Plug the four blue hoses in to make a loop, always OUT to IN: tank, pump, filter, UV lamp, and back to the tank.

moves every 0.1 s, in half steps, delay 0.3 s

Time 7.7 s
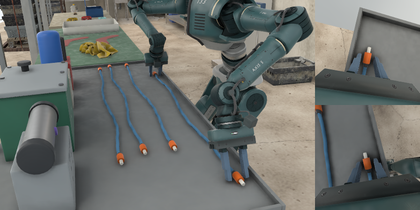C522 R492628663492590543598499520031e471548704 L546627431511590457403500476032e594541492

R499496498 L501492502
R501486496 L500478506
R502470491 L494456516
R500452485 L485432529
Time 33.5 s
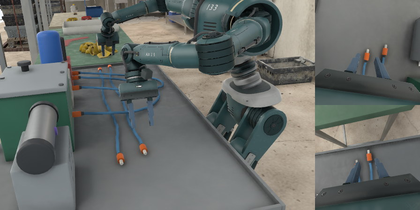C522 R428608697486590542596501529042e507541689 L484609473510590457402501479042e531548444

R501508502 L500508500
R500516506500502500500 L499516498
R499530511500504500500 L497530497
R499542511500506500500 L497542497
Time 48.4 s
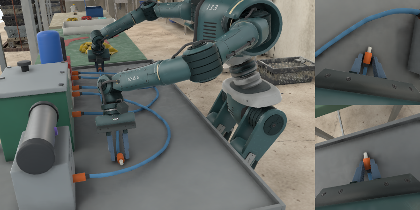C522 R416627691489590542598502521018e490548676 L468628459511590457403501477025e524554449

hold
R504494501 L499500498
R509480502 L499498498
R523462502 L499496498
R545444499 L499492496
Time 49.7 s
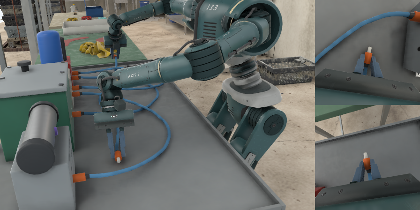C522 R441608682485590540596503528018e514544693 L466624458507590456401501485018e525553449

R526494392491470504500 L493492496500528500500
R519496390493472504500e474488488 L492492494500528500500
R513496389492472502500e458482480 L492494494502528499500
R508496388490470503500e452482475 L492494494502528499500
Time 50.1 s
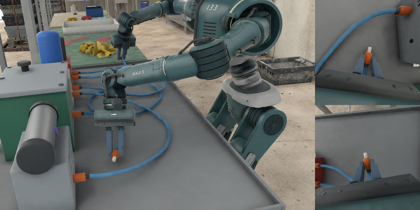C522 R450605661475591532588508548018e519545695 L465623457498590456400500506018e528552446

R504498387490472503500e445480473 L492494494500528500500
R502498386490472503500 L492492494501530502500
R500500386491472504500 L492492494501528502500
R500500386491470504500 L492494494500528500500e518488489
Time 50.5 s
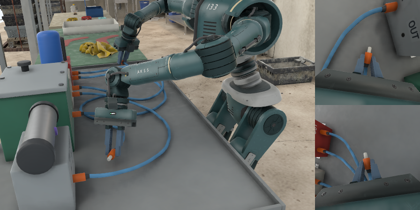C522 R453605637466592521575513565018e510542691 L463621455489590458404501527018e531550444

R500498386490472503500 L490496494500528500500
R500498386490472503500e439486439 L492496492502528499500
R499498385491472504500 L492496492502530499500
R500498386493472504500 L492496494500530500500
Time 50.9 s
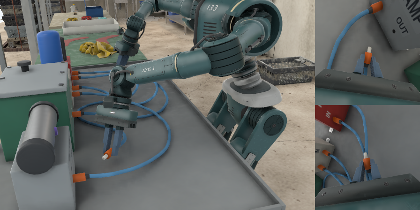C522 R453605613460591508558518579018e496539681 L461620454479590461412500547018e535548442

R500500388493472504500 L491496496500528500500
R500502386491472504500 L492496494500528500500
R502500386490474503500 L492496492501528502500
R502500388492474502500e464500425 L492498494501528502500
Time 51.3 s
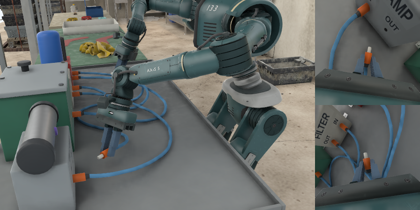C522 R453604589458591495539523589018e482537666 L459619452472590467424500565018e539548440

R502500388491474504500e470498423 L492498494502530499500
R500500388491472504500 L492498494502530499500
R502500388493472504500 L494498493500528500500
R503498390493474504500 L492498494500528500500
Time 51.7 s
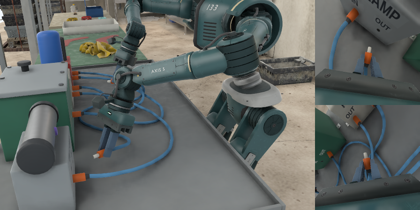C522 R454604564458589481519529594018e473537649 L457618451465590474440499580018e543547438

R503500390491474504500 L492500494500530500500
R501500390490474503500 L494500493500528500500
R497504391492476502500 L494500493500526500500
R487512394495482503500 L494500493500520500500
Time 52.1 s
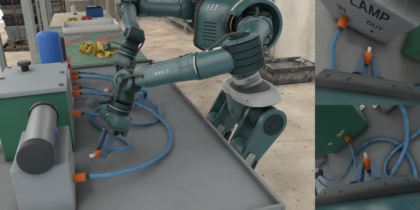C522 R455604540461586468497534594018e469538632 L456618450460590483458498591018e546547437

R476520399495488503500 L494500493499514498500
R464530408496494501500 L494500491499508498500
R454538427 L494500493
R450540449 L496502493
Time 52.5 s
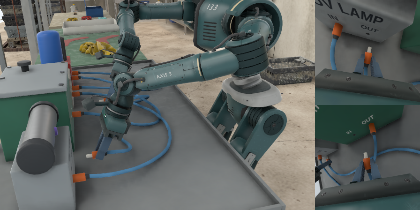C522 R453606516465584458481538591018e468542615 L454618448457590490474498597018e547547436

R457532468 L497502495498502501500
R468524481 L497500497
R481514490500500500500
hold
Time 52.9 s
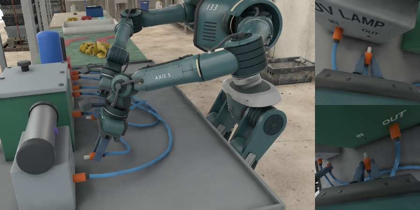C522 R443614501466583456479539590018e471550599 L453618446458590491476498597018e547547437

hold
R498500501
hold
R492502502 L497502495
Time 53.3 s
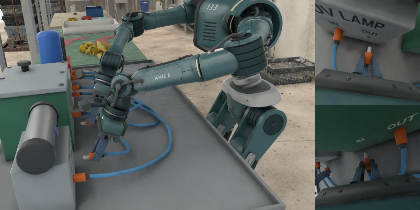C522 R440616499466583456478539590018e473553595 L453618446457590491476499597018e547548437

R483504506 L488502487
R475504507 L481502482
R472502503 L478502485e479496507
R473502499 L477500490
R476502496 L475498492
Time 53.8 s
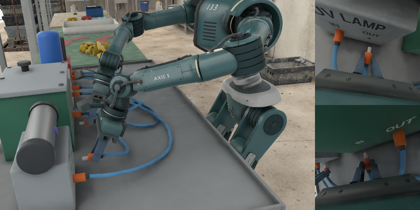C522 R438616500466583456478539590018e472553596 L452618445457590491476499597018e546548437

R474502494498502501500 L476500494
R468500496499504502500 L474500494501502502500
R463502499 L468498496499502504500
R453504502500506506500 L459498494498502507500
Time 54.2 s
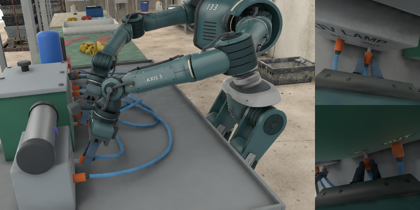C522 R433617500466583456478539590018e473554594 L447618442457590491476499597018e541548439

R450504505 L460496496498502509500
R442504507498508509500 L453496496499502511500
R442504507 L453496494
L460496496499502511500
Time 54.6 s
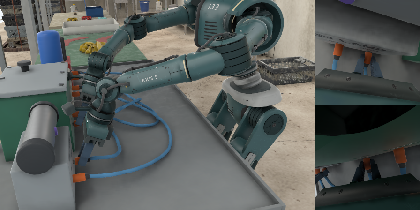C522 R430617499466583456479539590018e475556591 L444618442458590491476499597018e538548441

R456504507 L468496498498502509500
R472502505499506504500 L481498499500502506500
R488502501501502502500 L494500500501502502500
R500502500500502500500 L502502501500500500500
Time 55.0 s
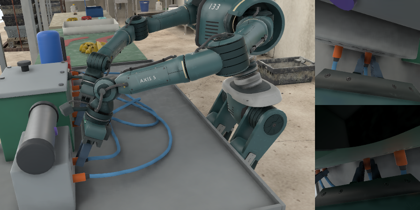C522 R429617499466583456478539589018e475556591 L443618441458590491476499597018e536549441

R506500498499500498500 L505502503499500498500
L505502503
hold
hold
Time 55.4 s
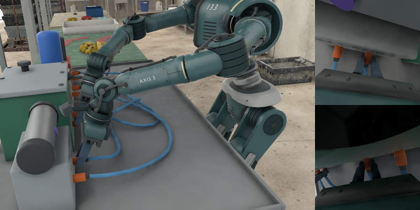C522 R429617499466583456478539589018e474555592 L443618441458590491476498597018e538549440

R502500499501500498524 L502502501499500498524
R500500500 L501502502
R496500501 L498498499
R497498503 L498496499
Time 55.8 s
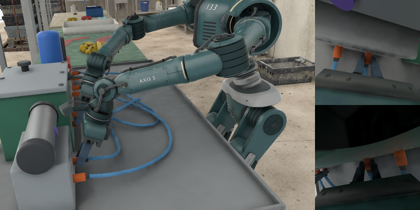C522 R429617499466583456478539589020e474555592 L443618441458590491476499597019e538549440

R503486503 L504486501
R512470505499502502500 L516472504e518482491
R528448511 L532448504e537472482
R542430520502500501500 L547430506500502500500
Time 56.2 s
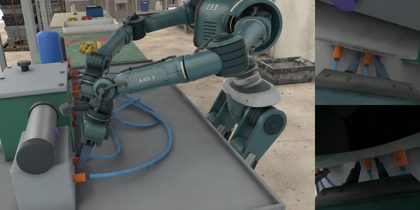C522 R429616499467584456479539590042e474555592 L443618441459591491476499597042e538549440

R553426528516500504500 L559424505
R560434532529500507500 L566432501
R565446537535500507500 L573444496498500501500
R568456540537500507500 L575454495
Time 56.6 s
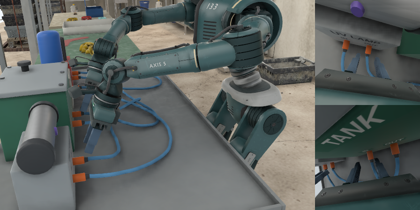C522 R436604502465584458478537590042e471547598 L451605443458590491477499597042e545544437

R562466540535500507500 L571466496
R554476534528500505500 L561476495500502500500
R541486524517500504500 L546486494
R527492516509502502500 L530492496
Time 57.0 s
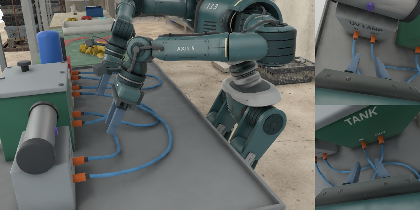C522 R450593511460589480477512597042e472533597 L467594442458590490477500597042e561541433

R512498507 L514496498
R504500501502500499500
hold
R500500500
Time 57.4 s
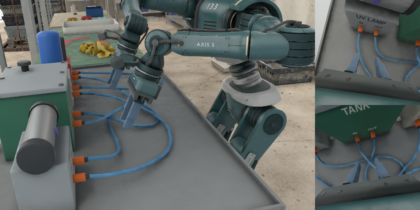C522 R458590516457590490478500598042e474527595 L476590441457590490478500597042e572542433

hold
hold
hold
hold
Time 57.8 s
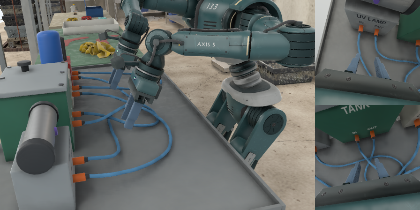C522 R458591516457590491478500597042e474527595 L476590441458590490478500597042e573542433

hold
hold
hold
hold
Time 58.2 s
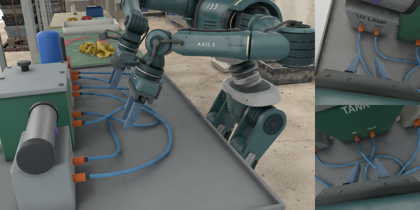C522 R458591516457590491478500597042e474527595 L476591441458590490478500597042e573542433

hold
hold
hold
hold
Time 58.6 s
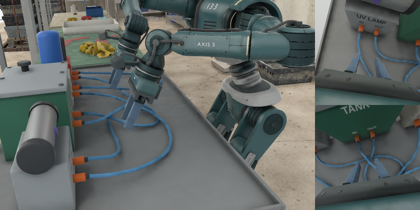C522 R458591516457590491478500597042e474527595 L476591441458590490478500597042e573542433

done
